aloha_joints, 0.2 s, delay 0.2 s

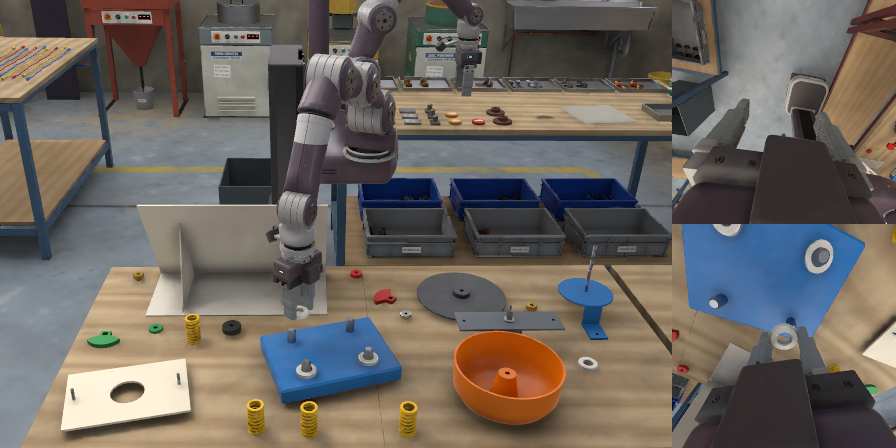R joints 113 52 9 88 0 32 -69, -116 -605 123, 0 0 -100, -70 -72 -1, 39. L joints 18 20 -5 115 0 50 -18, 398 300 333, 0 0 -100, 0 -100 0, 94. Torso joints 839. Base. Camera -109 -1802 914, 5 89 -45, 100 -5 2
[0.322, 0.346, -0.080, 2.011, 0.000, 0.866, -0.322, 1.00, 1.972, 0.899, 0.157, 1.529, 0.006, 0.559, -1.209, 0.41, 0.839, 0.000, 0.000, 0.000]

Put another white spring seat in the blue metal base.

[0.321, 0.345, -0.080, 2.012, -0.001, 0.865, -0.321, 1.00, 2.003, 0.951, 0.154, 1.479, 0.007, 0.564, -1.234, 0.31, 0.839, 0.000, 0.000, 0.000]
